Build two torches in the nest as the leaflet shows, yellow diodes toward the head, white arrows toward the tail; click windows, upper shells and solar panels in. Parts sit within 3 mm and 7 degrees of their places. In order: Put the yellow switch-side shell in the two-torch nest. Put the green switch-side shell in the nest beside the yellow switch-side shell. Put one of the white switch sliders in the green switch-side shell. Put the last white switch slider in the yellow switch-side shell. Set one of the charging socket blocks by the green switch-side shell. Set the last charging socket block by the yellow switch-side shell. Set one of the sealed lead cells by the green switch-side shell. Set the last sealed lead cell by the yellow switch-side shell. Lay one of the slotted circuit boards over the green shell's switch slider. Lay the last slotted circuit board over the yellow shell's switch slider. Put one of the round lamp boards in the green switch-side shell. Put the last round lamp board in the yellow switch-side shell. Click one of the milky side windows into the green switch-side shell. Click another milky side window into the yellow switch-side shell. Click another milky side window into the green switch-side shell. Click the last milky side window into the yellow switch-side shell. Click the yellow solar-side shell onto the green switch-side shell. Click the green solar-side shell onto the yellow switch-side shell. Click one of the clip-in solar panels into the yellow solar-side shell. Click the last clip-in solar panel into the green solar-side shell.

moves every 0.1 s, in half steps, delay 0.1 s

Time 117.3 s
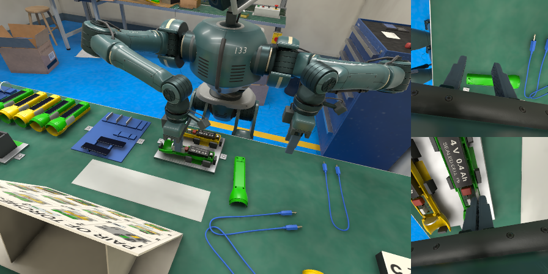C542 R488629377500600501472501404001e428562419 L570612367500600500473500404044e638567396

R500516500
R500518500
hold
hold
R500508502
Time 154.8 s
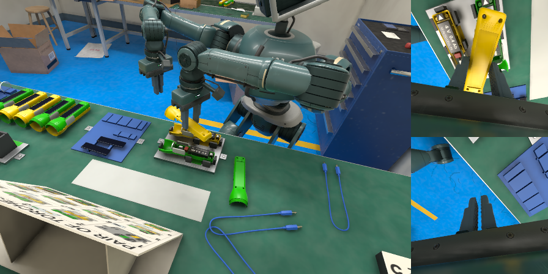C542 R464612433500600500430500428007e448564506 L497613386500600500431500428035e563553352

B504474539
B504471545
B505468549
B505466552
B506464554
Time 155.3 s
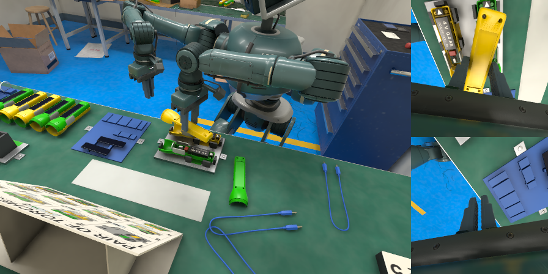C542 R457612425500600500441500419007e433564496 L496613384500600500442500419035e566553358

B506465553
B505466551
B505468549
B505470545
B504474539
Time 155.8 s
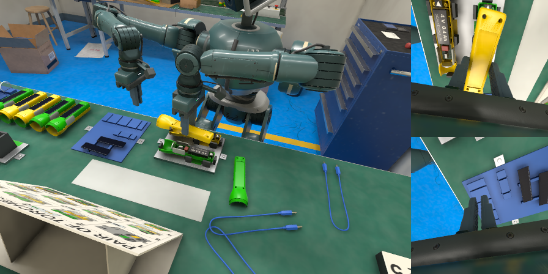C542 R450612413500600500459500409007e411564477 L496613380500600500459500409035e570553369

B503479533
B502484526
B501489517
B500494508
hold
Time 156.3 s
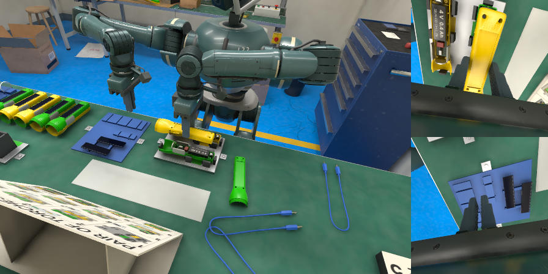C542 R446613405500600500470500405007e400564465 L496613378500600500470500404035e571553376

hold
hold
hold
L505526497500498500500
L511550497
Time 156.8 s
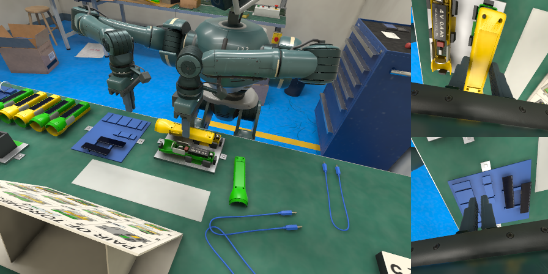C542 R446612406500600500470500405007e401564465 L496613378500600500470500404035e571553376

L511556497500498498500
L505546497500498498500
L502528499
L500510500
hold
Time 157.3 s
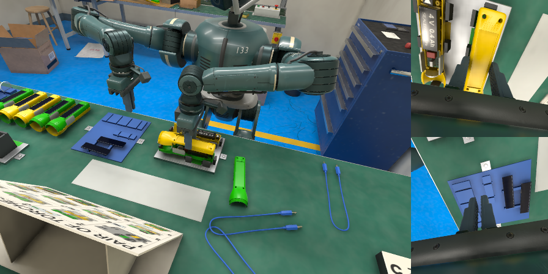C542 R446612406500600500470500405007e400564465 L498624378501600500472500404035e571558374

L500500500
L500500500500500498505
hold
L500500500500500500500
hold
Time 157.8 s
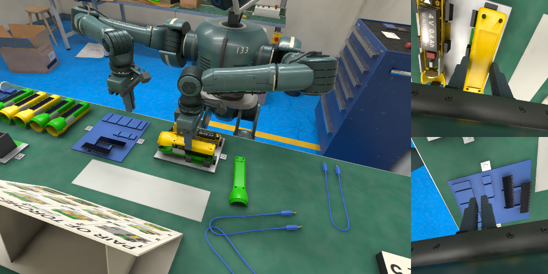C542 R446612406500600500470500405007e400564465 L498625378502600500472501404036e571558374

hold
hold
L500510500500500500490
L500522500
L500526500
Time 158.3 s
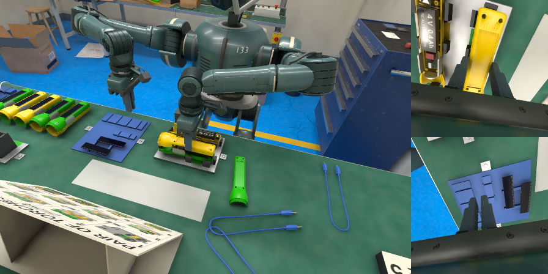C542 R446612406500600500470500405007e400564465 L498627378501600500472500404036e571559373

L500522500
L500518500
L500518500
L500522500
L500528500
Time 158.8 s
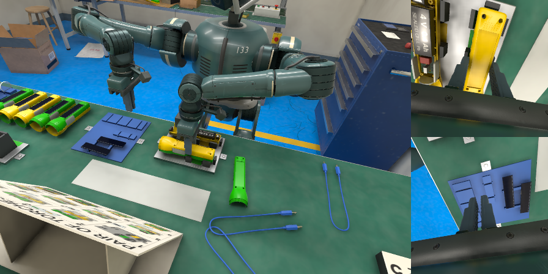C542 R446612406500600499470500405007e400564465 L498630378501600499472500404036e571561373

L502534500
L502538500500500498500
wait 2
L500526500
L500516500
L500510500
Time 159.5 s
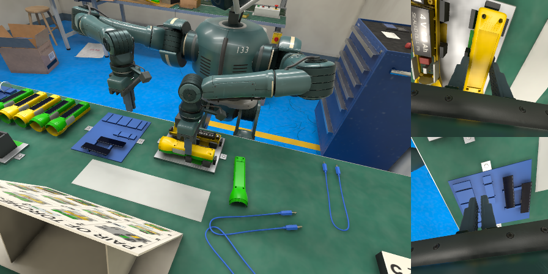C542 R446612406500600499470500405007e400564465 L498630378501600499472500404036e571561373

L500504500
L500502500
hold
hold
L500502500500500500517
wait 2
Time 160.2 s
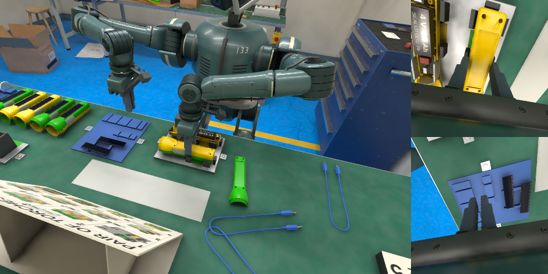C542 R446612406500600500470500405007e400564465 L498630378501600500472500404037e571561373

hold
hold
hold
L502488499500498500500
L505464497500494500500
L518456494500478502500
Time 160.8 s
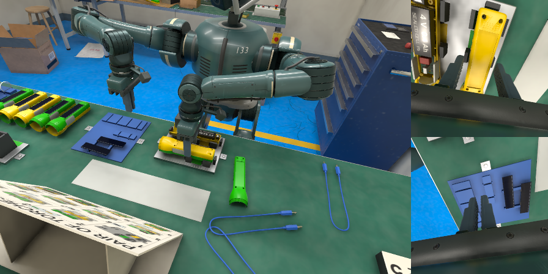C542 R446612406500600500470500405007e400564465 L499628377501600500473500404053e572559373

L535466484500456502500e542472504
L549482477501442502500e550476504
L551494476500436500500
L553500478500434500500
L551500478500436500500
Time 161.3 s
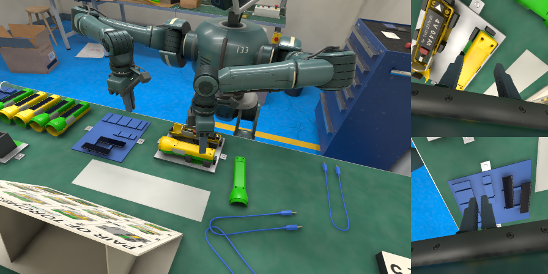C542 R446612406500600500470500405007e400564465 L508622373500600500514500401053e582554374

L551500476500436500500
L551500476500436500500
L553500478500436500500
L551500478500436500500
L551502476500436500500e544492513
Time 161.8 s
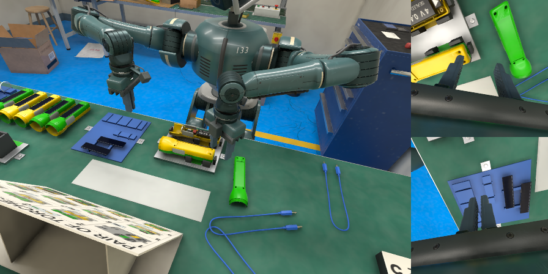C542 R446612406500600500470500405007e400564465 L524622366500600500573500432053e598553376

L551504476500436500500e542492514
L549516477500438500500e538500512
L544538480500444500500
L532552485500460500500
L516552492500480500500
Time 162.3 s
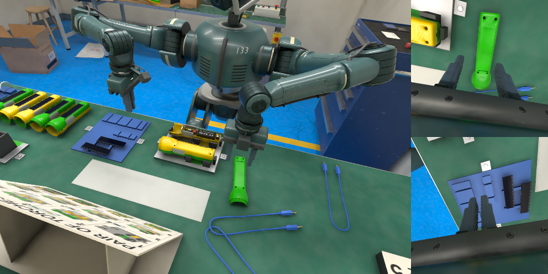C542 R446612406500600500470500405007e400564465 L537628361500600500598500481053e607554378

L505536497
L500516500
hold
hold
hold
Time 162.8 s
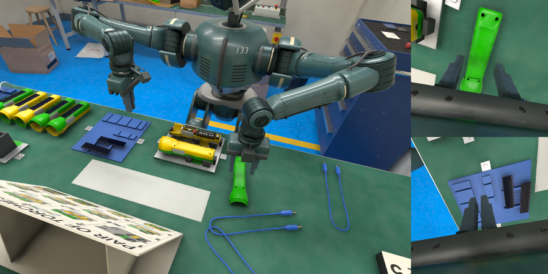C542 R446612406500600500470500405007e400564465 L538634360500600500599500486053e607556378

hold
L500516500502500500500
L498530501
L498532500
L500524500
L500514500
hold
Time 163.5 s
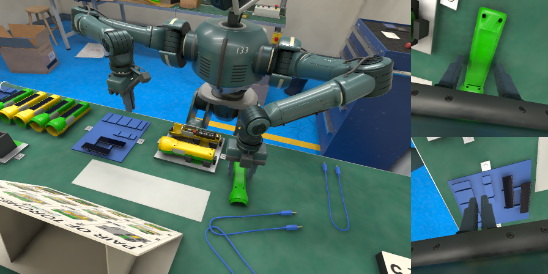C542 R446612406500600500470500405007e400564465 L538640360500600501599500486053e606559376

L500500500
hold
L500500500500502500480
hold
hold
hold
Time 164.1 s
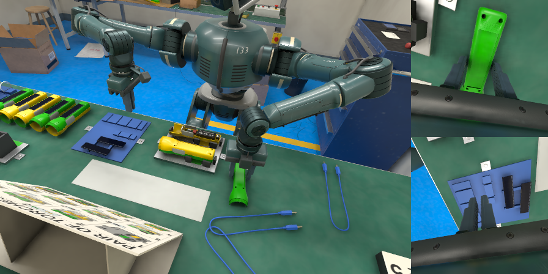C542 R446612406500600500470500405007e400564465 L538641360500600501599500486037e606559376

hold
hold
L500500500500500500496
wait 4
R484508488500500500529 L500476500
R467516473 L500446502
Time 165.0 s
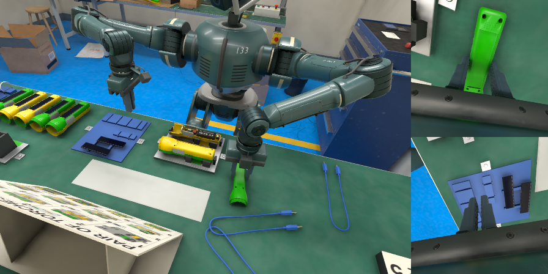C542 R446613405500600500470500405009e400564465 L538640360500600501599500486035e606559376

R445526455500502500500 L497416503500504500500e508460518
R430536441 L493398511500512500500
R422540433500502502500 L477412525500532500500
R422542433500502502500 L465442541500550498500
R430548441500502500500 L459470550499560498500
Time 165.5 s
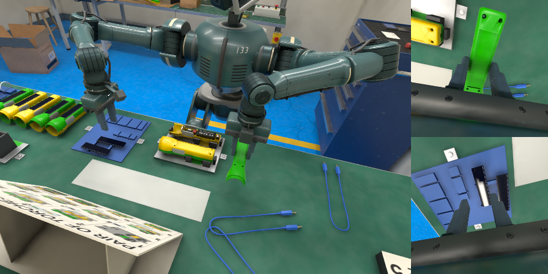C542 R427622389500600500468500405036e401569459 L533617365500600500593500464035e605550380

R444552453 L456490551500564500500
R466548473e504508483 L456500551500564500500
R486540488500500500500 L456502551500562500500
R499522498 L456500551500562500500e458496494
L457500549502562500500e456496493
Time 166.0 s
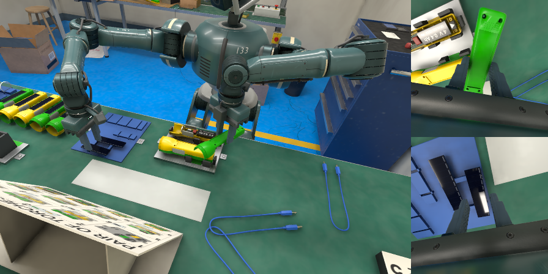C542 R419633382501600501468501405036e402571455 L523616378500600499561499421035e597549378

L457502549502562500500e454500493
R500500500 L458502551500564500500
L459500550500564500500
L457502549500562500500
L457514547500560500500
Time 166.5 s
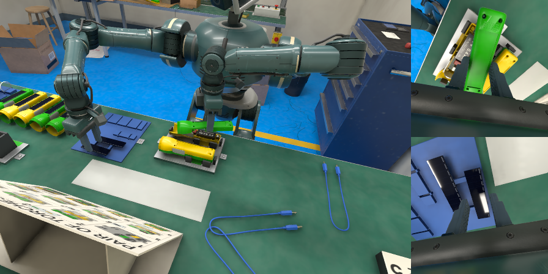C542 R419633382501600500468501405036e402571455 L510616393500600500499500400035e581550376

L462528544500554500500
L477538527502534500500
L491540512502514500500
L500524502
L500508500500500500500
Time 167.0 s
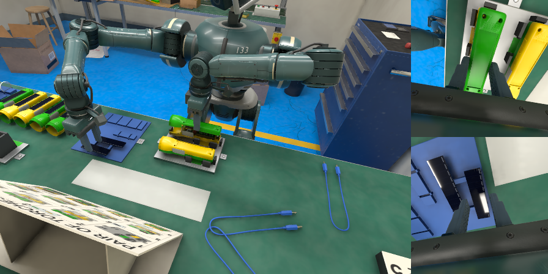C542 R419633382501600500468501405036e402571455 L504624399500600500471501404035e573555375

hold
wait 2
R500508502 L502510499498498500490
R500518502500502498500 L502522499
R500522502 L502526500e492506500
R498520500 L500524500e492504500
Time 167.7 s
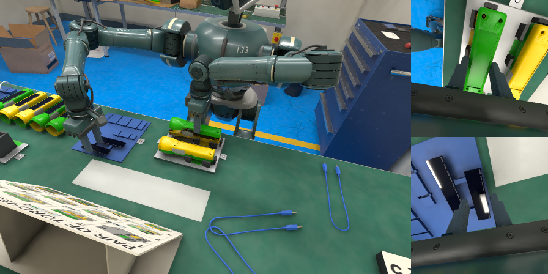C542 R419636383502600501467501406036e401573455 L504627399501600500472500404036e572556375

R500512500 L500520500
R500504500 L500518500
L500522500
L500528500
L500534500
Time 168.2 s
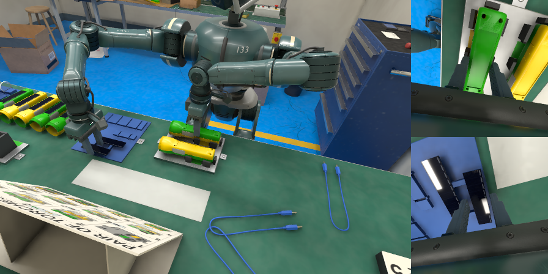C542 R419638383502600500467501406036e401573455 L504630399500600500472500404036e572556374

L500536500
L500538500500500498500
L500536500
L500522500
L500510500
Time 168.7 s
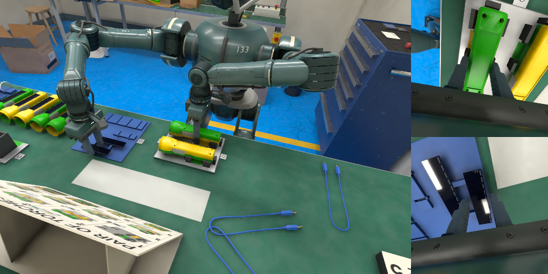C542 R419638383502600500467501406036e401573455 L504631399501600499472499404036e571557374

L500502500
L500496500
hold
hold
hold
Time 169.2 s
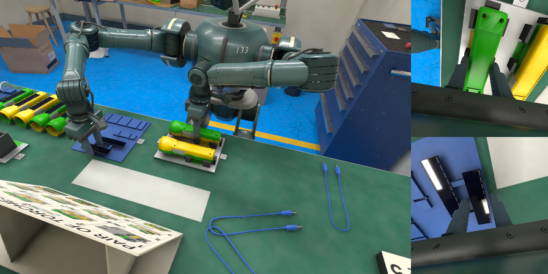C542 R419638383502600501467501406036e401573455 L504630399501600500472500404036e571557374

hold
hold
R500500500500500500485 L500500500500500500510
L500500500500500500509
hold
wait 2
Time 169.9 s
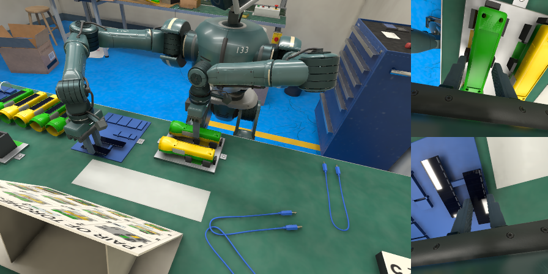C542 R419638383502600500467501406025e401573455 L504630399501600500472500404045e571556374

R500502500500500500495
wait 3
R500476500 L500480500
R502448500500500502500 L504454499
R513418499 L516430492500500502500
R530404497500500502500 L533420482
R565424496 L560440467
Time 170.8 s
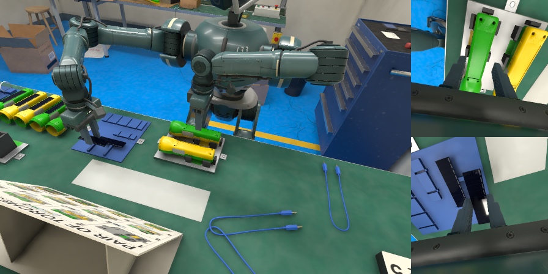C542 R422622382501600500467500406025e402568455 L508617397500600500472500404045e578551376

R600456494 L583468455e602496505
R617484492500498500500e528474455 L595488447502500500500e612510507
R623496493500496500500e531474448 L600496446e613520511
R623500493e537480443 L598500446e605526518
R621500493500498498500e544484439 L596502446e601528525
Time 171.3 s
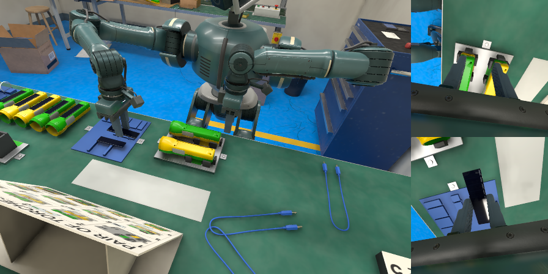C542 R449616381500600500469500405025e408562446 L530612385499600500472500404045e602553377

R621500493e550482438 L594500447
R621500493498498500500 L588500452
R623500493498498500500 L567500463
R619504494500498498500 L541500477
R609514494500498498500 L517500488
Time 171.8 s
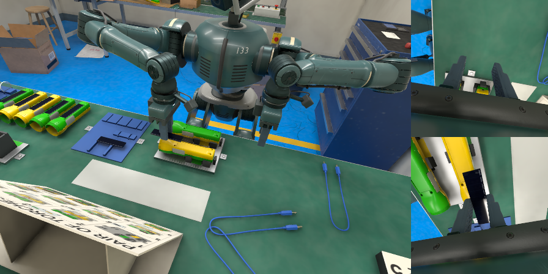C542 R482616379500600500470500405025e423557428 L553612373500600501472500404045e625561385

R590526494500498498500 L505500497
R554538497500498498500e538508470 L500500500
R521540499
R502526500
hold
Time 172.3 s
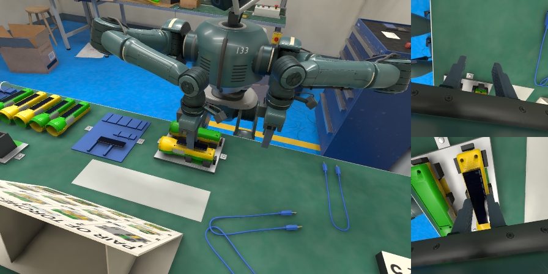C542 R499624378501600501471501404025e436559417 L554612372500600500472500404045e627561386

hold
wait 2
R500506500502500500500
R500512500501498502500
R500510500501498502500
hold
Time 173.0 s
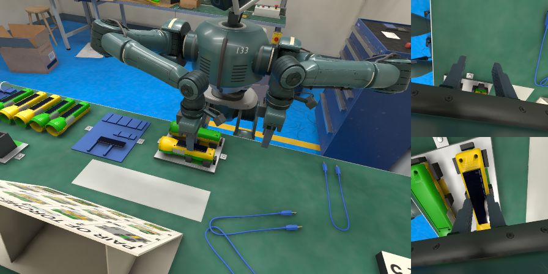C542 R499626378500600501472501404025e436560417 L554612372500600500473500404045e627561386

hold
R500500500500500500510
R500500500500500500506
hold
hold
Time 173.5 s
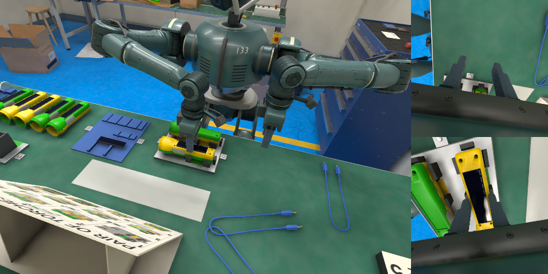C542 R499626378500600502472501404031e436560417 L554612372500600500472500404045e627561386

R500498500
R500494500
R500490500
R500492500
hold
hold
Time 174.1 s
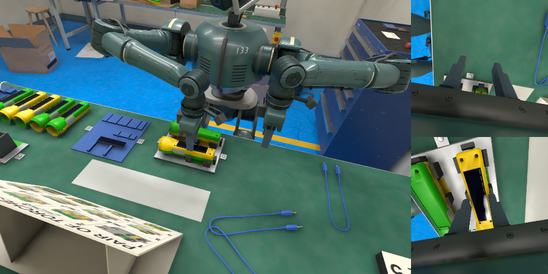C542 R499625378500600502472501404031e436559417 L554612372500600500473500404045e627561386

hold
R500500500500500500477
hold
hold
hold
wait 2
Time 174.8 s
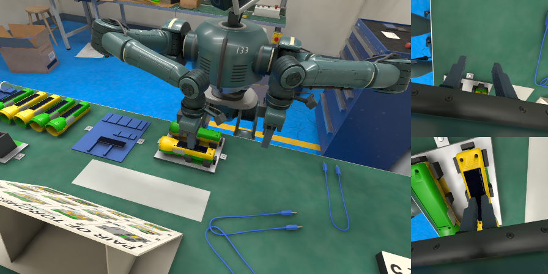C542 R499625378500600502472501404006e436559417 L554612372500600500473500404045e627561386

R500504500
R500510498
R500514498
R500516500
R500520500
